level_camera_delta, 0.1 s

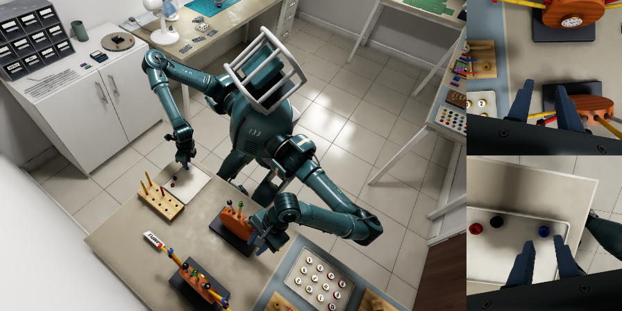R -148 981 651, -1 100 0, 25 0 97, 27. L 122 794 228, -27 94 -21, -61 0 79, 30. Base. Camera 1036, 5 81 58, 100 -7 0

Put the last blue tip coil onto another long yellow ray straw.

R497518500500515500500 L500500500 B500500500
